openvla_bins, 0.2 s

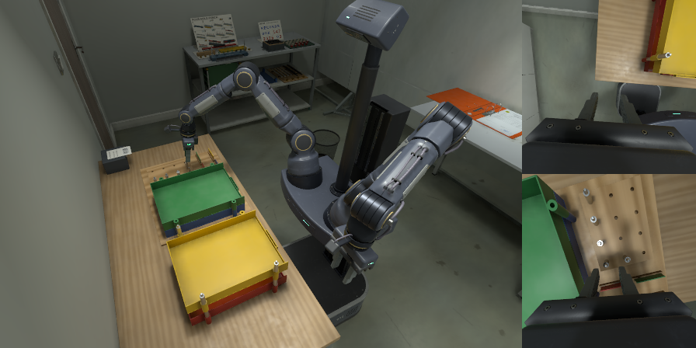R -350 -82 1402, -16 78 60, -29 -62 73, 36. L 211 255 773, -13 79 60, -44 -59 68, 40. Base. Camera 977, 0 -76 -65

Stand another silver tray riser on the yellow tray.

114 126 154 126 132 132 82 128 128 128 128 128 128 92 128 128 128
